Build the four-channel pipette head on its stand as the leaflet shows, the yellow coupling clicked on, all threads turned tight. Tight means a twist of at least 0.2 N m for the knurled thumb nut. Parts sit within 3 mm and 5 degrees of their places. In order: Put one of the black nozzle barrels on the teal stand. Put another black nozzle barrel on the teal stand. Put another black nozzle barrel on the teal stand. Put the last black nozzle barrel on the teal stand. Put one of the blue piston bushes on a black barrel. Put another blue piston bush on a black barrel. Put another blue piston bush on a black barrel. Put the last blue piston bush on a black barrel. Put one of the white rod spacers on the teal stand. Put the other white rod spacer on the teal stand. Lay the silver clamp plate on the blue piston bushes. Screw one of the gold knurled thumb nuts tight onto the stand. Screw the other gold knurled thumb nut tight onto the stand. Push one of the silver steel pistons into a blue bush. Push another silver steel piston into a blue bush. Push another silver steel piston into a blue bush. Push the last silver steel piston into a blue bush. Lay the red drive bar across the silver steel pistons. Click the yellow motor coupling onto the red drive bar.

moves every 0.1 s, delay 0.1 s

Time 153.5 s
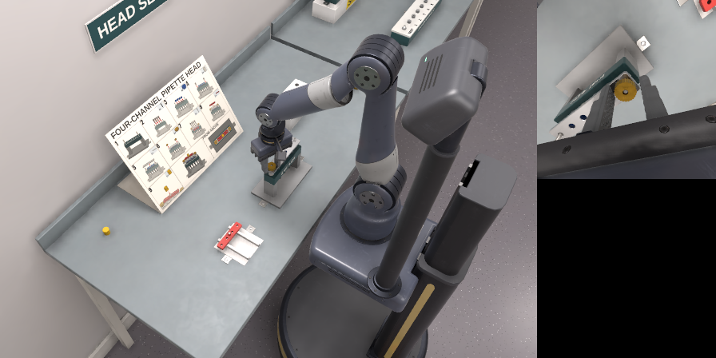C553 R504783477500600499417499445034e556663449

hold
hold
hold
hold
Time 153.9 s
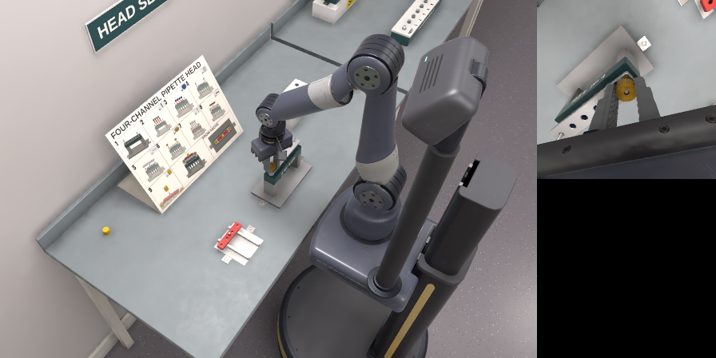C553 R504783477500600499417500445023e556663449

hold
R500500500500513500500
R500500500500535500500
R500500500500550500500
R500500500500555500500
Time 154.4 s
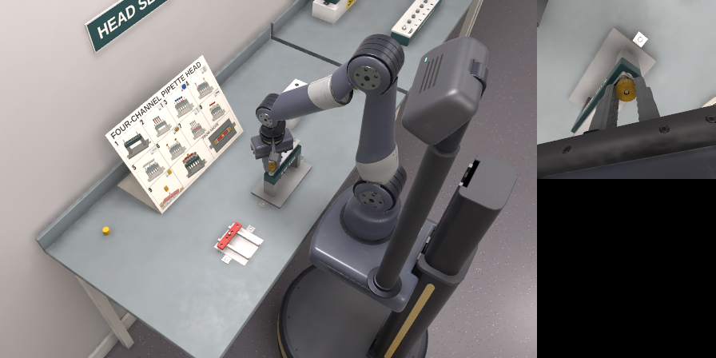C553 R504783477500600500403500476023e556663449

R500500500500549500500
R500500499500538500500
R500500499500531500500
R500500499500528500500
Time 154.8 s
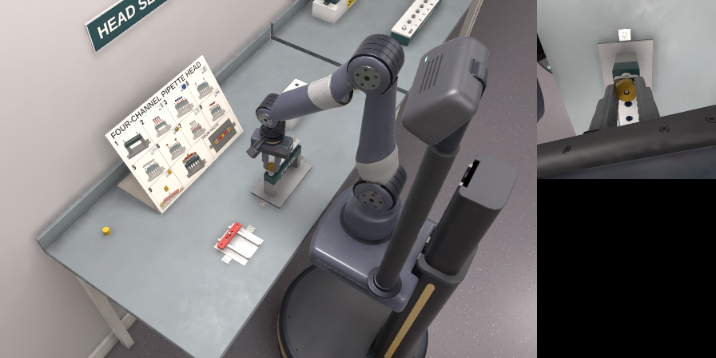C553 R504783477500600500409500541023e556663449

R500500500500528500500
R500500500500528500500
R500500500500528500500
R500500499500528500500
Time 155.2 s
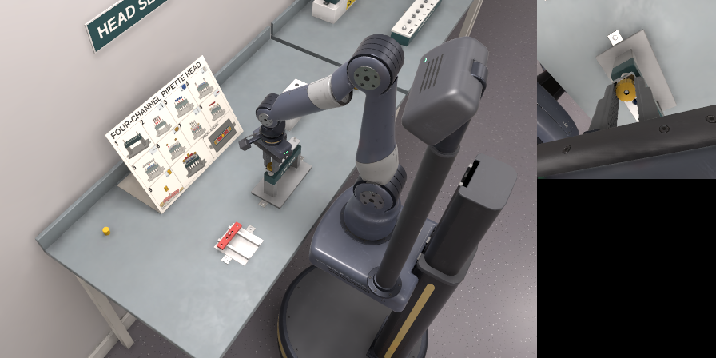C553 R504783477500600500434500575023e556663449

R500500499500527500500
R500500499500527500500
R500500499500528500500
R500500499500528500500
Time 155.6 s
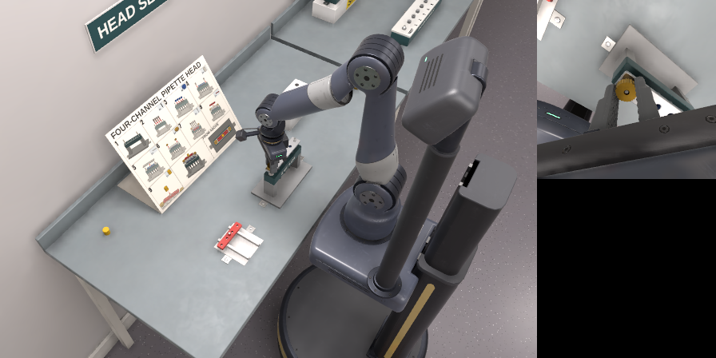C553 R504783477500600500470500595023e556663449

R500500500500494500500
hold
hold
hold
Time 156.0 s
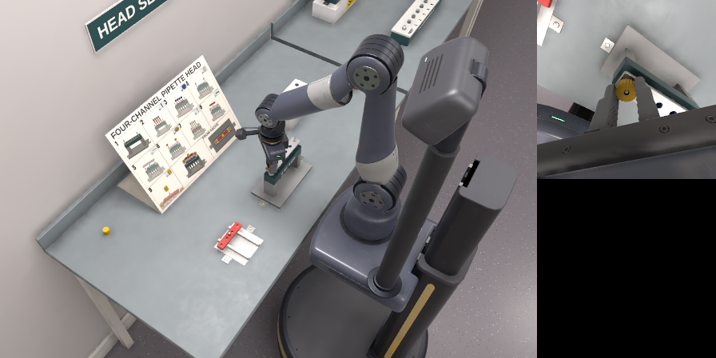C553 R504783477500600500470500596023e556663449

hold
R500500500500507500500
R500500500500514500500
R500500500500511500500
hold
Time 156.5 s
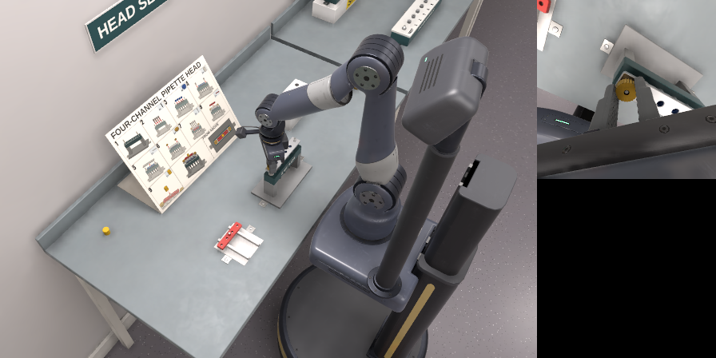C553 R504783477500600500479500598023e556663449

hold
R501500500500501500515
hold
hold
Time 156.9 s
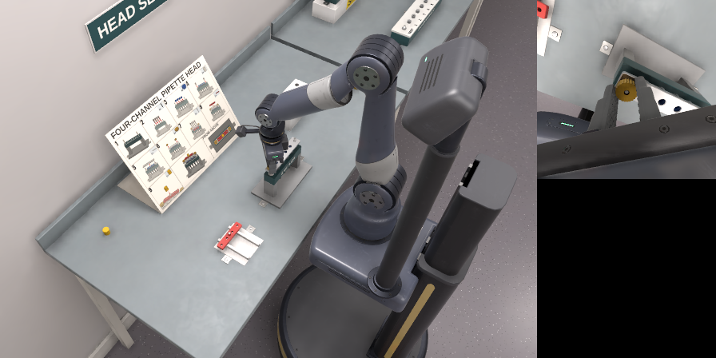C553 R504783477500600500483500598029e556663449

hold
R500498500
R500488500
R502480503500498500504
